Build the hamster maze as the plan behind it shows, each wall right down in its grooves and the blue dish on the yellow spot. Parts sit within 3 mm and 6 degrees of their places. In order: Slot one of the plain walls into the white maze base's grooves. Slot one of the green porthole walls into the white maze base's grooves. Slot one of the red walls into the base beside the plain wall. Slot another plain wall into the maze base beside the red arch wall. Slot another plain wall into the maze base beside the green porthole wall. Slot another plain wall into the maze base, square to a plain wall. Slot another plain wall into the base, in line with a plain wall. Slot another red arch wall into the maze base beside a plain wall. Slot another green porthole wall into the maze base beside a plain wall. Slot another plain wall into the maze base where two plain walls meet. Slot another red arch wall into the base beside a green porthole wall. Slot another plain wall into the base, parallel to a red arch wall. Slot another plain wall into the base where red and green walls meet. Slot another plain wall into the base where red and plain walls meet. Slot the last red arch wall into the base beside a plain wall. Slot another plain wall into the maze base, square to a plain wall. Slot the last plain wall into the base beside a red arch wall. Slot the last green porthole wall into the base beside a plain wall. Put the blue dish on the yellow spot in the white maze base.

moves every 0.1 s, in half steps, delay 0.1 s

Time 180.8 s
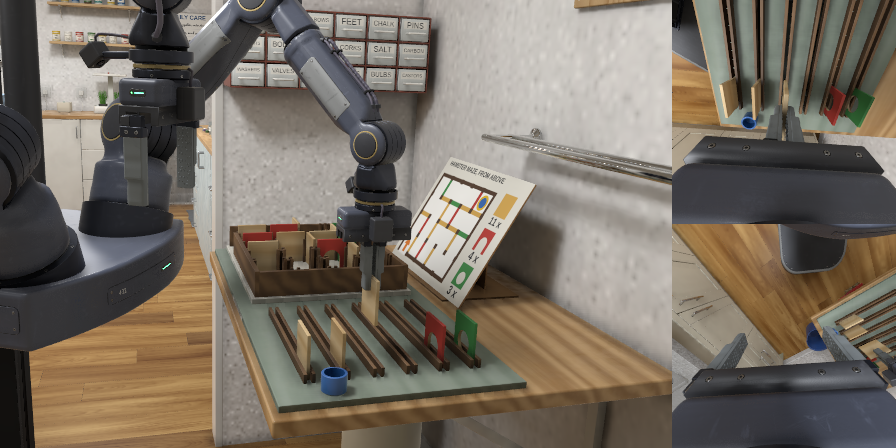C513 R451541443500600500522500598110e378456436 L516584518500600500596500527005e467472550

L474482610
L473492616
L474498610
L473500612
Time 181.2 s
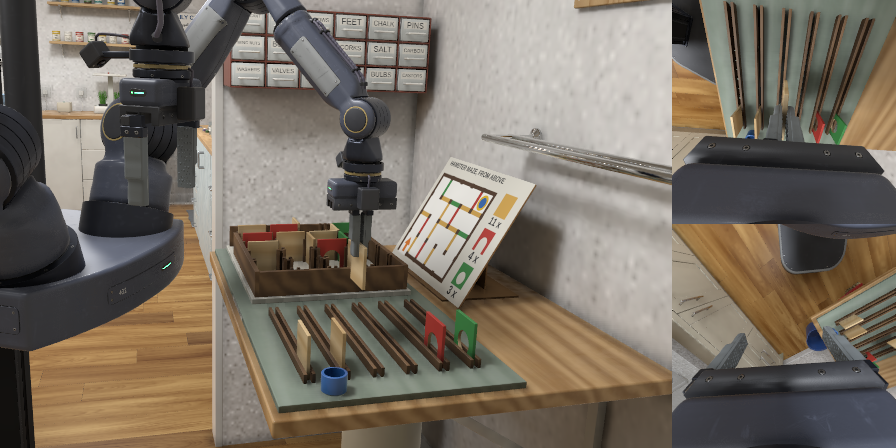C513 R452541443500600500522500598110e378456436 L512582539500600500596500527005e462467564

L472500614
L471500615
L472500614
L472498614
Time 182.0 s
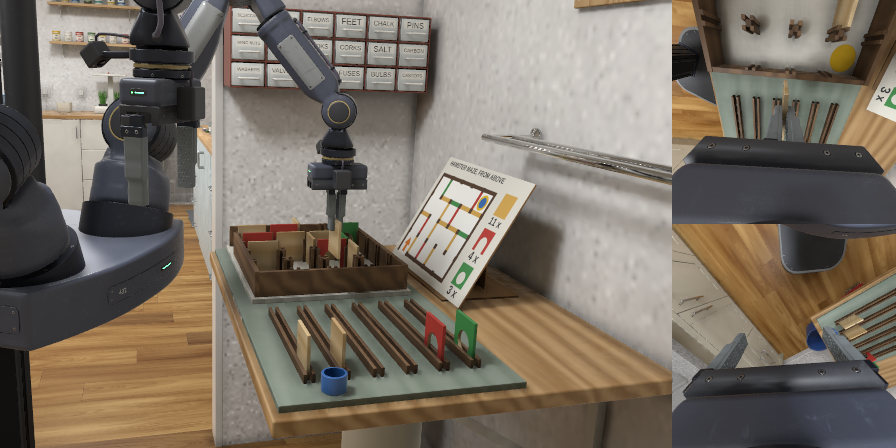C513 R452541443500600500522500598110e378456436 L501582586500600500596500527005e450464587

L473498612
L474500610
L476502595
L482508573
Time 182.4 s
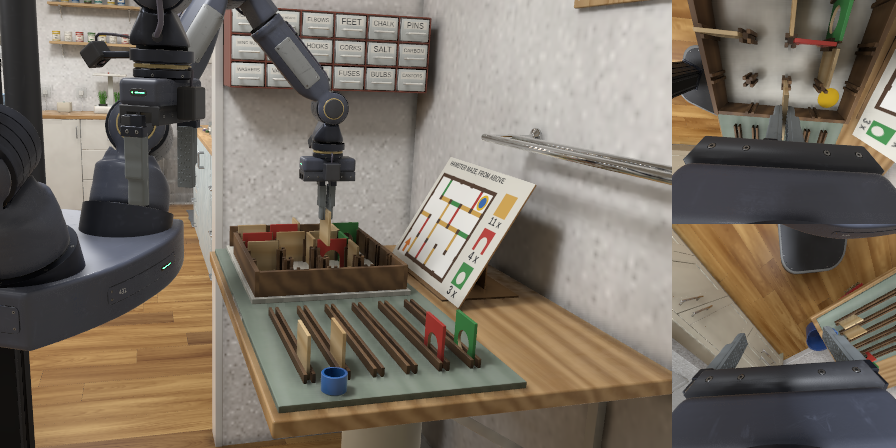C513 R452541443500600500522500598110e378456436 L497582610500600499596500527005e447465595

L487512546
L493514519
L498510503
L498506499
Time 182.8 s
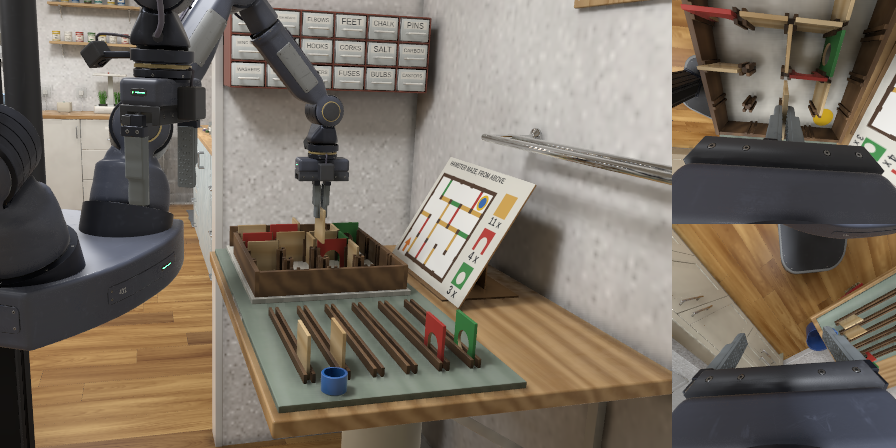C513 R452541444500600500522500598110e378456436 L495585618500600500596500527005e449467597

L498502499
hold
hold
hold
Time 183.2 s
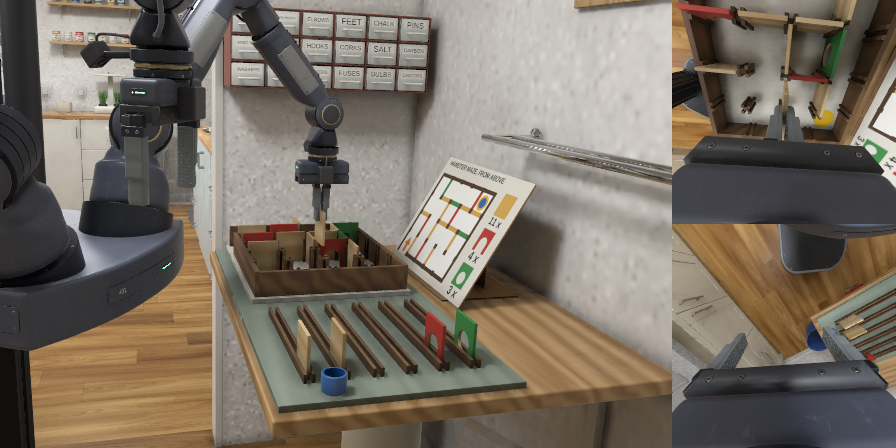C513 R452541443500600500522500598110e378456436 L495586618500600500596500527005e449467597

L498502499
L499508497
L498518496
L497524498
L498530499
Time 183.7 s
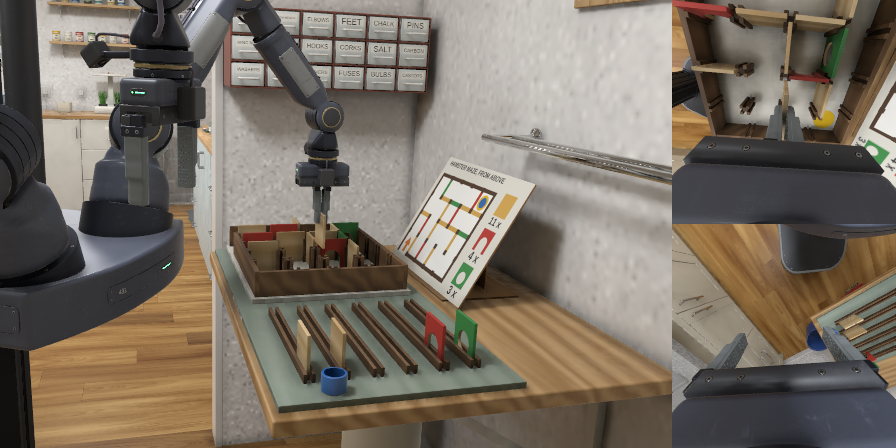C513 R452541443500600500522500598110e378456436 L495589617500600500596500527005e451469598

L498536499
L498542499
L497546501
L498546499
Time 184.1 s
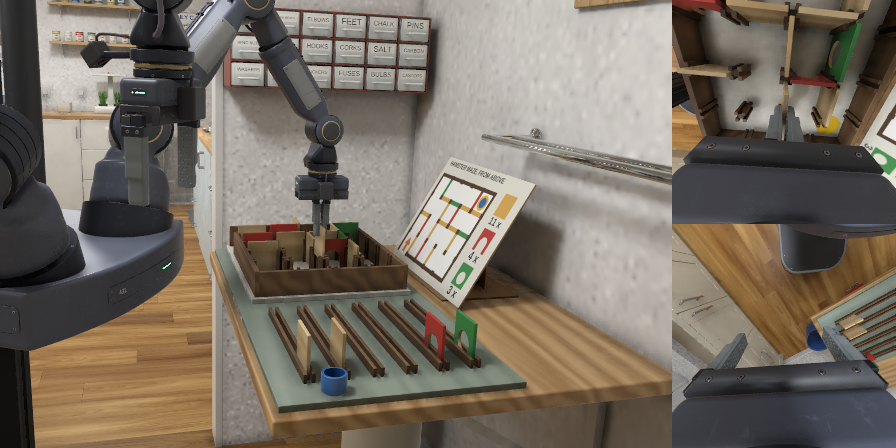C513 R452541443500600500522500598110e378456436 L495597617500600500596500527005e457474600

L498540499
L498528499
L497514501500500500514
L497504501
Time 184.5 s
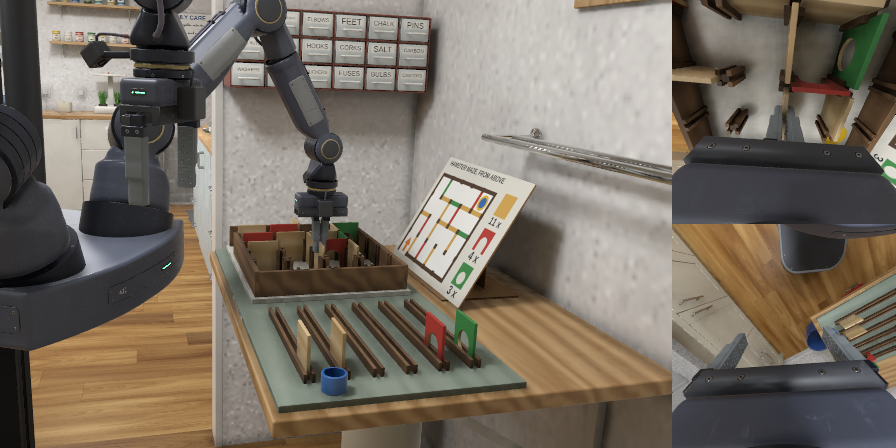C513 R452541444500600500522500598110e378456436 L495605617500600500596500527005e461478602

hold
hold
L498498499
hold
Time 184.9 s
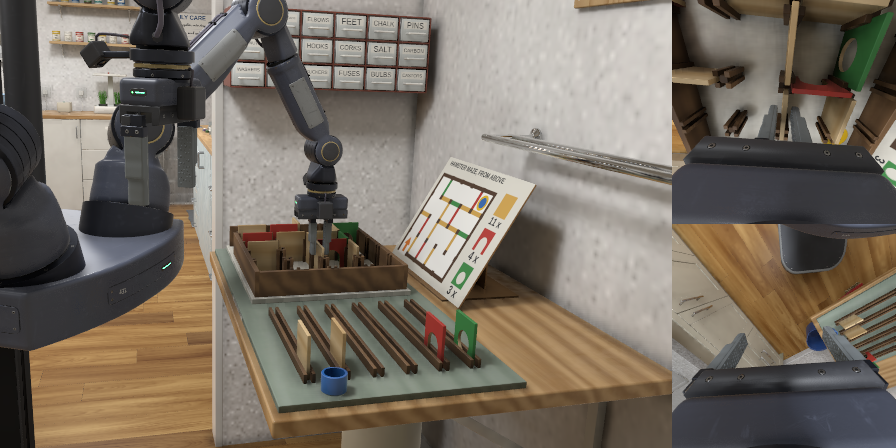C513 R452541444500600500522500598110e378456436 L495605618500600500596501527019e461478602

hold
hold
L498490499501500498508
L498476499
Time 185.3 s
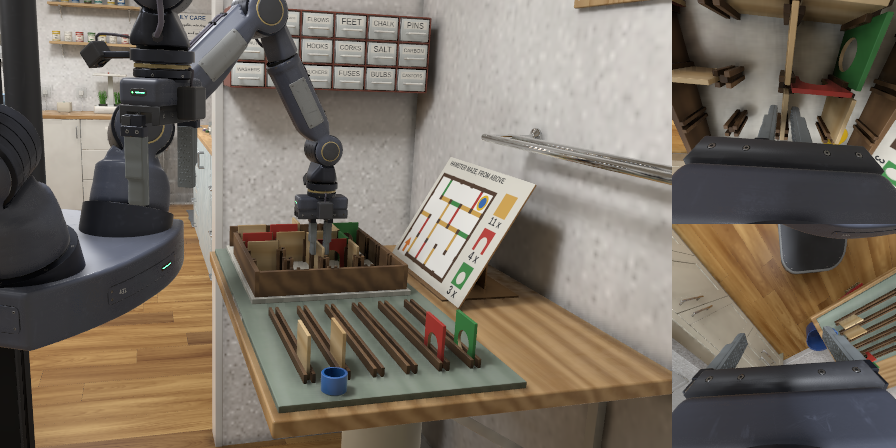C513 R452541444500600500522500598110e378456436 L495605617500600500596501527019e460478601

L500460496
L504450489
L515454467
L529468436
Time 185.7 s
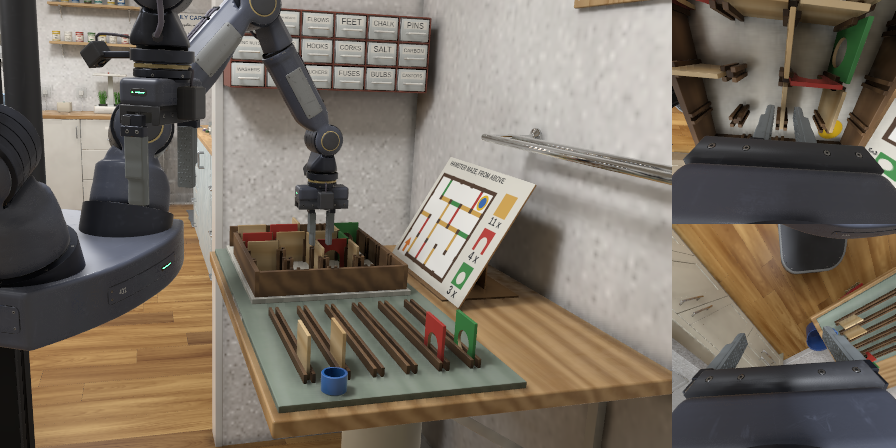C513 R452541444500600500522500598110e378456436 L496597616500600500596500527027e456472598

L542484413
L546494402
L549498401
L549498397
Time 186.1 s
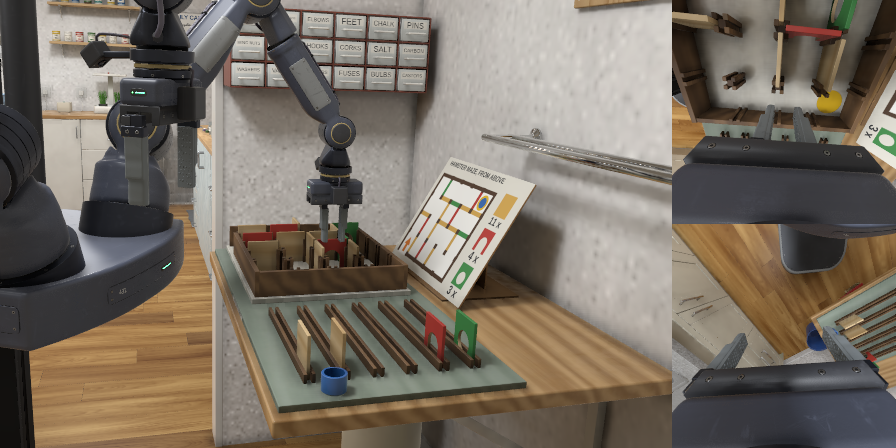C513 R452541443500600500522500598110e378456436 L505594598500600500596500527027e461471589

L547498400
L548498398
L549498397
L550498399
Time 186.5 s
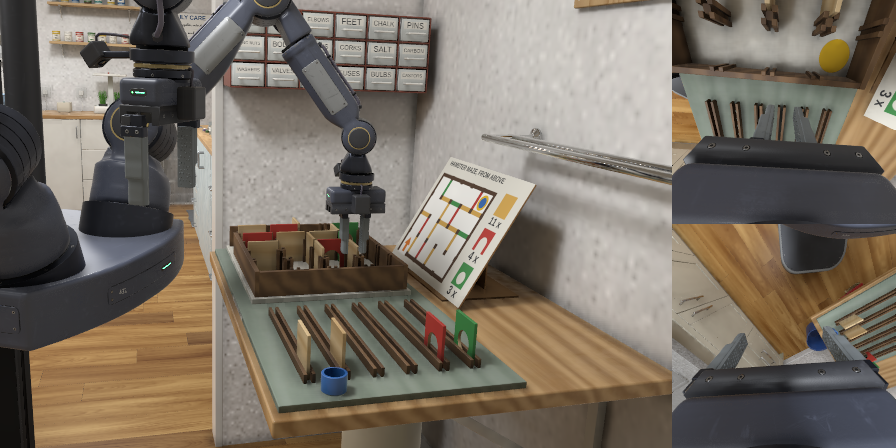C513 R452541443500600500522500598110e378456436 L515594576500600500596500527027e468474577

L550498399
L549500401
L549500397
L549498397
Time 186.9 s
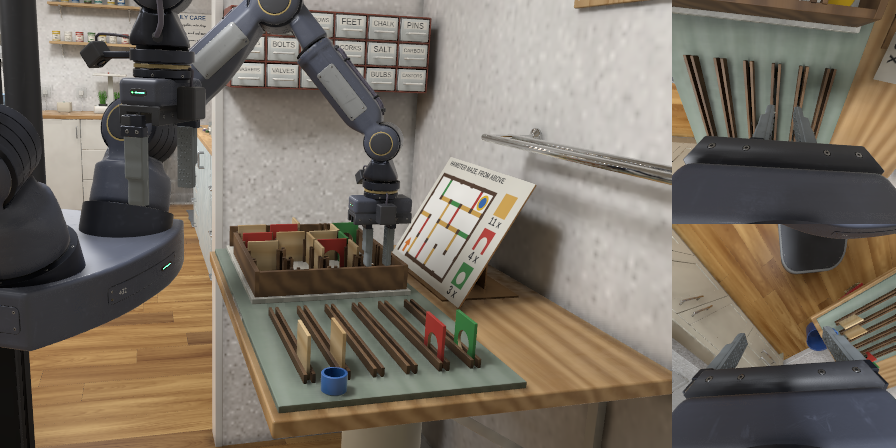C513 R452541443500600500522500598110e378456436 L527594552500600500596500527027e475478565

L549498397
L550498399
L549500401
L548506403
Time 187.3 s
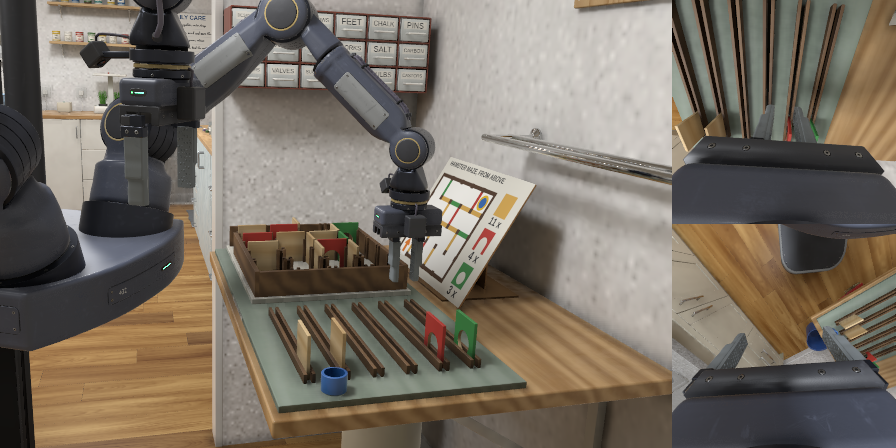C513 R452541443500600500522500598110e378456436 L536594533500600501596500527027e480487552

L543518412
L533534431
L521548457
L508554482498500499500
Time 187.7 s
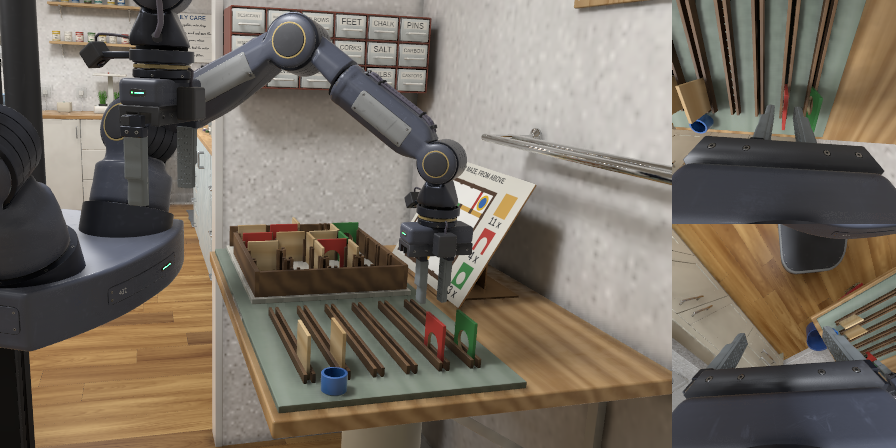C513 R452541443500600500522500598110e378456436 L545599516500600501596500527027e485499542

L502546497
L499532502
L498514503
L499504502
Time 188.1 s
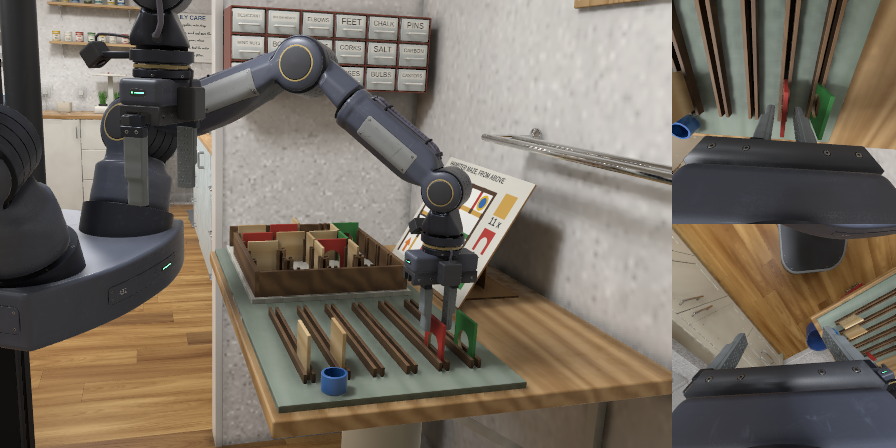C513 R452541443500600500522500598110e378456436 L545608515500600500596500527027e487504541

hold
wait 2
L497498501500500500473
hold
hold
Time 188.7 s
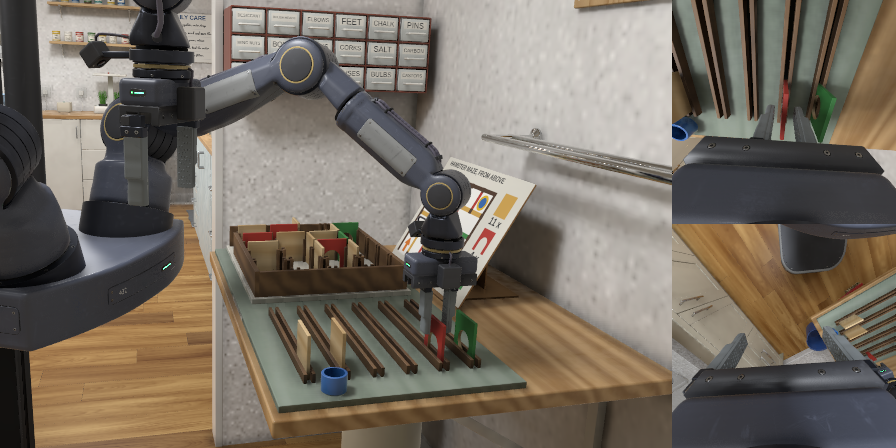C513 R452541443500600500522500598110e378456436 L545608515500600500596500527027e487504541

hold
hold
hold
L499492502
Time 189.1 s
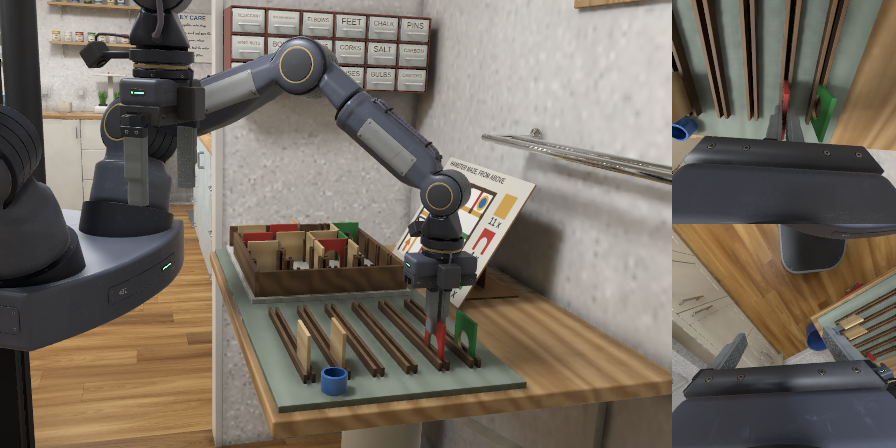C513 R452541443500600500522500598110e378456436 L545608515500600500596500527005e487504541

L499478502
L498454503500494500500
L496426507500482500500
L494408522500472500500
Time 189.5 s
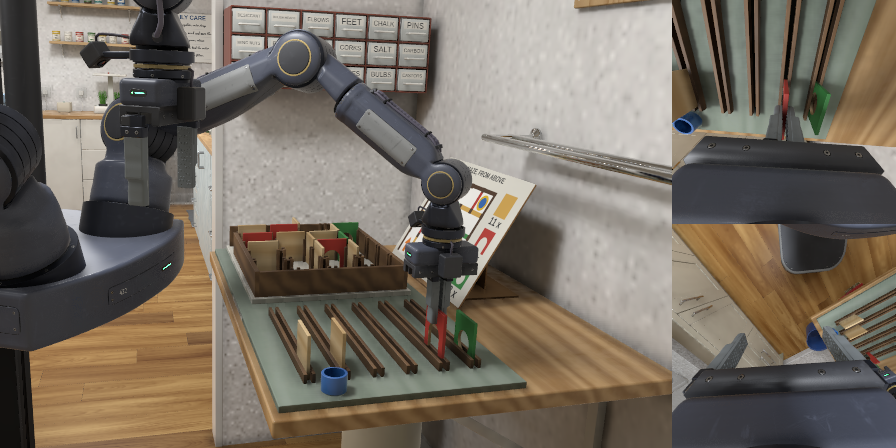C513 R452541443500600500522500598110e378456436 L545599515500600500595500532005e485498542

L490408541500466500500
L486422564500462500500
L482448585499460502500
L480470597499460502500
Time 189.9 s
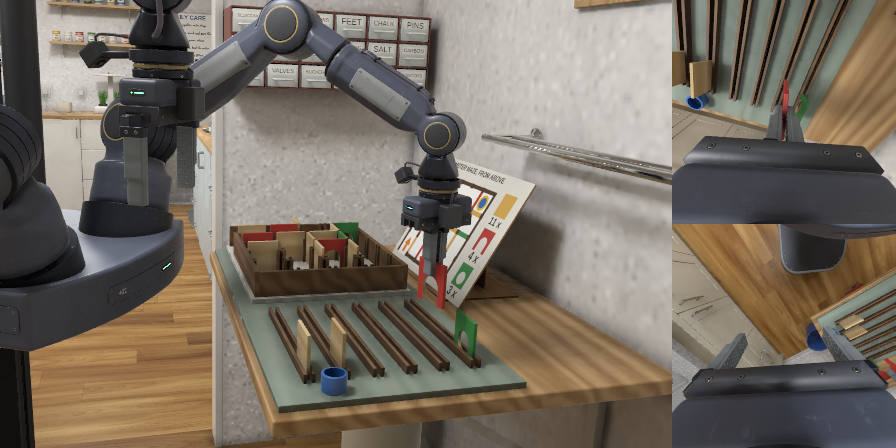C513 R452541443500600500522500598110e378456436 L543583530500600499581500559005e479485550

L477486605500460500500
L476496607502460501500
L476498607502460501500
L478498608500460500500
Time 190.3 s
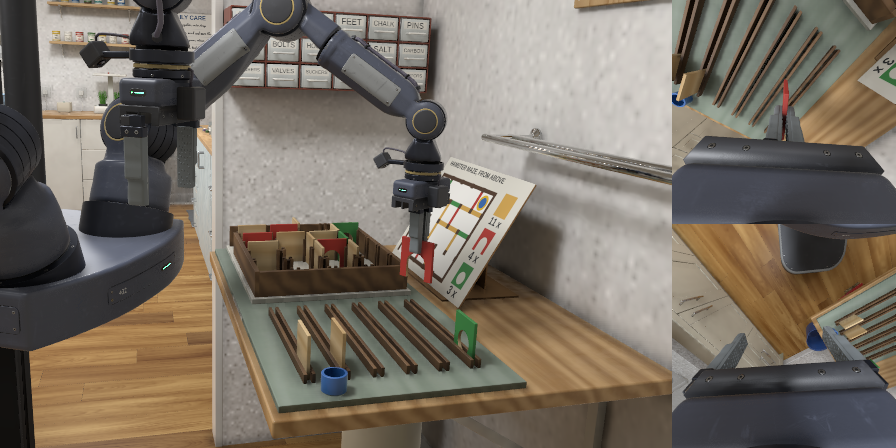C513 R452541443500600500522500598110e378456436 L538582552500600500560500580005e475479560

L478498603500460500500
L478500603500460500500
L477500605500460500500
L477498605500462500500
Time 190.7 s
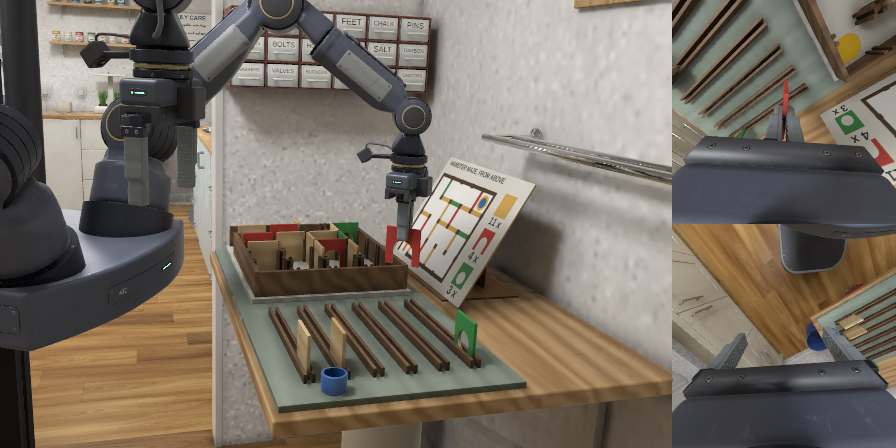C513 R452541443500600500522500598110e378456436 L535582571500600499538501593005e472476569

L478498608500460500500
L478500603500460500500
L477498605502460501500
L478498603502462501500
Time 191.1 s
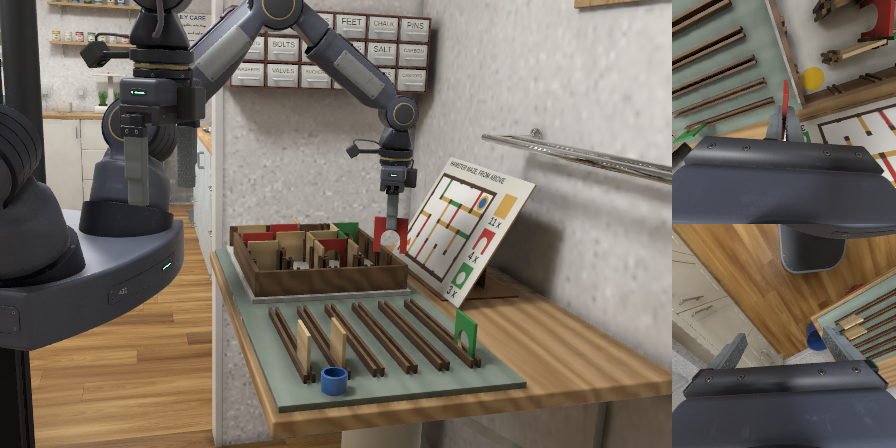C513 R452541443500600500522500598110e378456436 L531582594500600500509501600005e470476578

L478500603500462500500
L479502594501460498500
L482506573501460498500
L490510545500468500500
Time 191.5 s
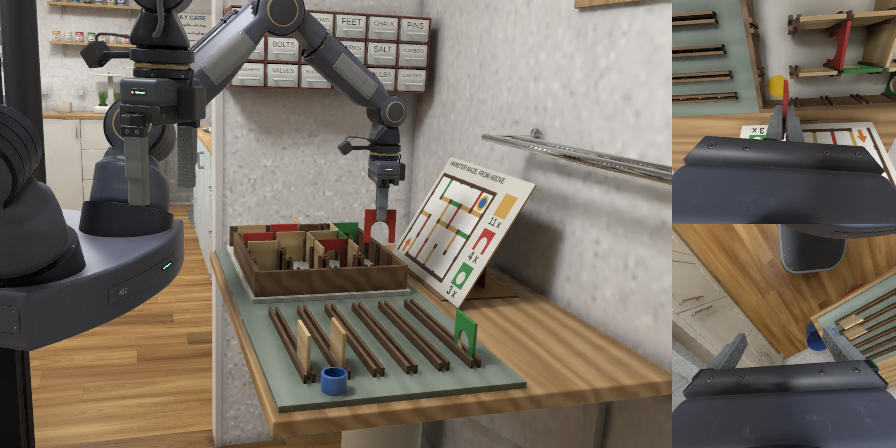C513 R452541444500600500522500598110e378456436 L527583614500600500477500597005e470478585

L495512520
L497512505
L498508499
L497504498
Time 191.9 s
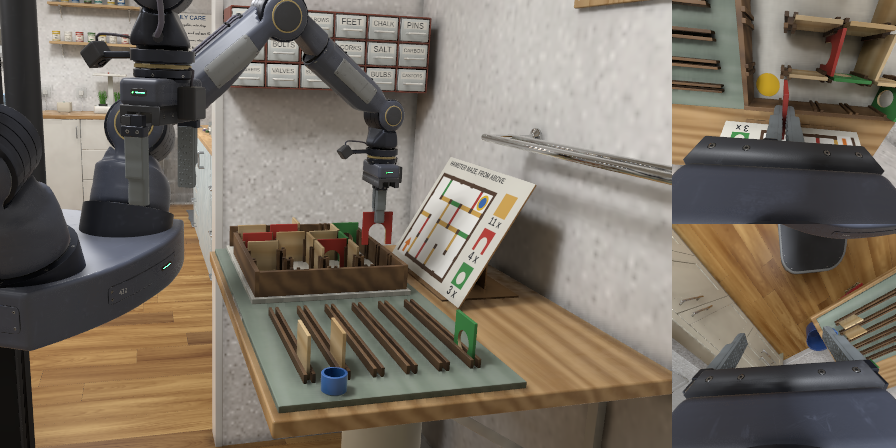C513 R452541443500600500522500598110e378456436 L527586616500600500473500596005e472480586

hold
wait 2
L498500499
L500508500
L500516500
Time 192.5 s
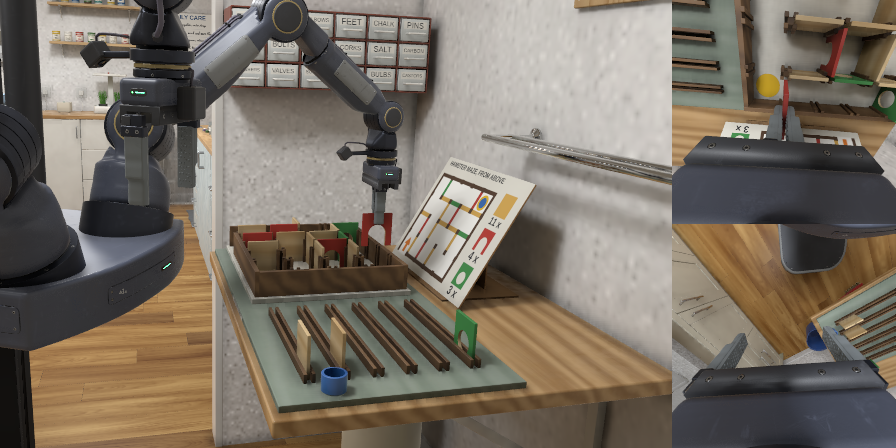C513 R452541443500600500522500598110e378456436 L527586616500600500474500596005e472480586

L499524502
L497528501
L497534498
L499540497
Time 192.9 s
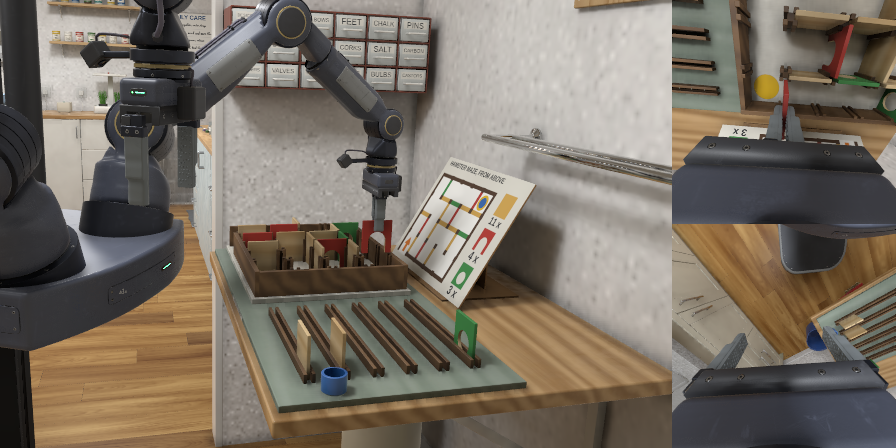C513 R452541443500600500522500598110e378456436 L527593616500600500474500596005e475484587

L498548499
L498548499
L498542499
L498528499
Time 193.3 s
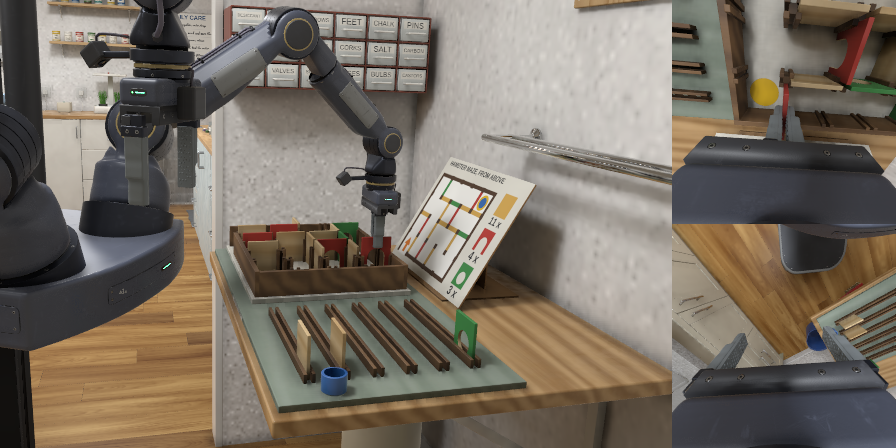C513 R452541444500600500522500598110e378456436 L527602616500600500474500596005e478489588

L497516501
L497506501501500498514
hold
L498500499500500500500
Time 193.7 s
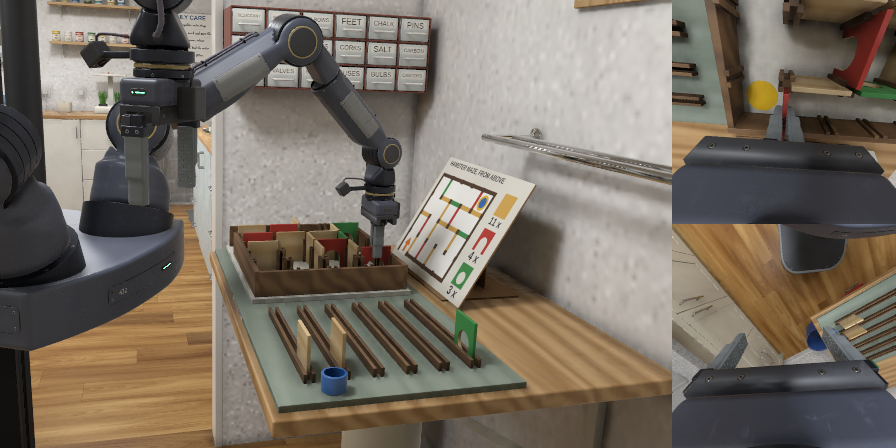C513 R452541443500600500522500598110e378456436 L527605616500600500474500596005e479491588

hold
L498498499
hold
hold
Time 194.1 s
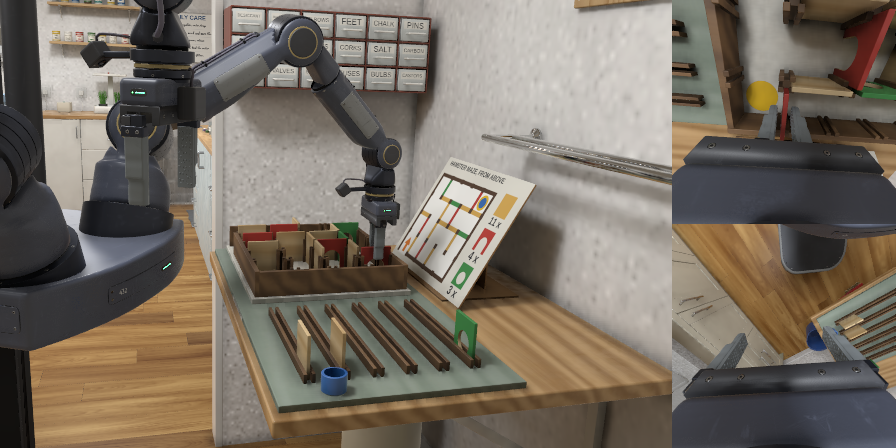C513 R452541444500600500522500598110e378456436 L527606616500600500474500596019e479491588

hold
L498492499500500500508
L498476499
L498460496500502500500
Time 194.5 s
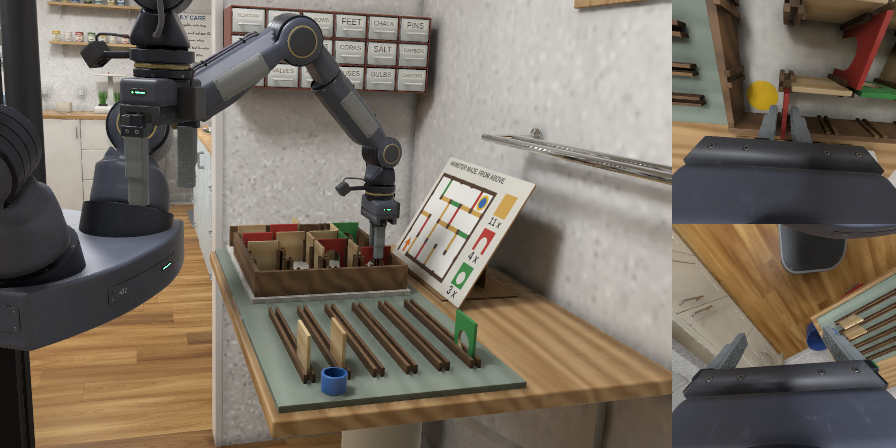C513 R452541444500600500522500598110e378456436 L527604616500600500474500596019e478490588

L496450491500508500500
L492454470500518500500
L487466439500528500500
L484480414500534500500
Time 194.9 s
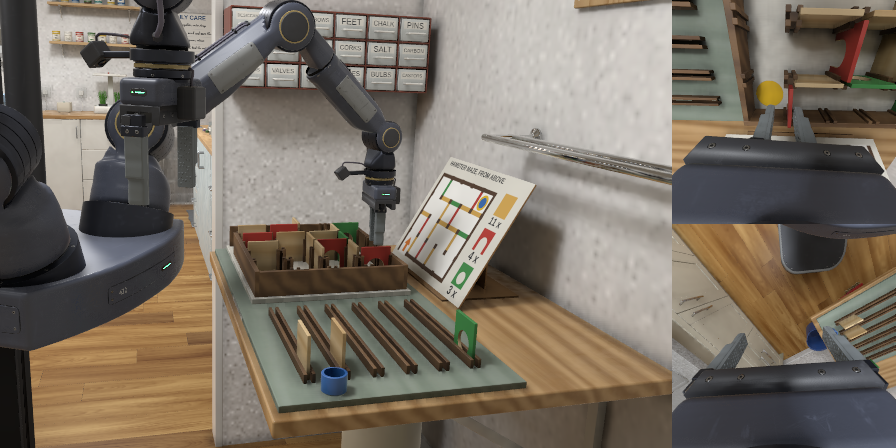C513 R452541444500600500522500598110e378456436 L525595609500600500485500599027e474482585

L481492403500534500500
L480496400500536500500
L479498397500538500500
L478498399500538500500
